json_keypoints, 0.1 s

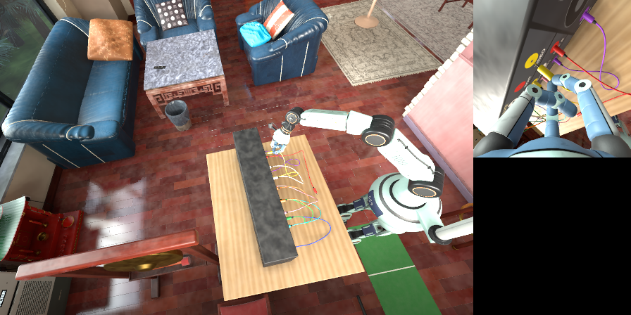R 633 -286 226, 39 17 -91, -90 -13 -41, 13, tips 0 27 99, 5 6 146, -7 4 146. Base. Camera 785 353 1254, 5 -51 -86, -99 6 -9
{"arm": {"points": [586.7, -306.4, 334.7, 648.2, -283.9, 232.9, 618.6, -288.1, 219.3], "thumb": [0.0, 27.4, 99.2], "index": [5.0, 5.8, 145.8], "middle": [-7.1, 4.4, 146.3]}, "base": [0.0, 0.0, 0.000]}

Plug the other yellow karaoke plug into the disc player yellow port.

{"arm": {"points": [588.9, -305.6, 334.0, 653.2, -283.3, 233.6, 622.2, -287.5, 218.8], "thumb": [0.0, 27.2, 99.6], "index": [-11.0, 2.9, 136.2], "middle": [6.8, 2.9, 139.0]}}
